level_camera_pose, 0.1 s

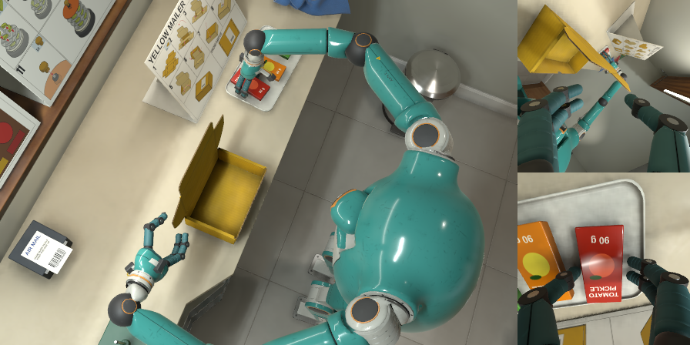R 105 1547 856, 0 100 0, -55 0 -83, 66, tips 0 -42 145, 12 41 147, -12 41 147. L -102 1313 311, 37 33 87, -55 -67 49, 60, tips 0 39 145, 12 -38 146, -12 -38 146. Base. Camera 2390, 8 94 33, 100 -9 0
R526887464500600500445500417066t500500500i500500500m500500500 L474828328537533587445433549060t500500500i500500500m500500500 B500500500

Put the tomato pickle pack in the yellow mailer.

R526888464500600500445500417065i500499500m500499500
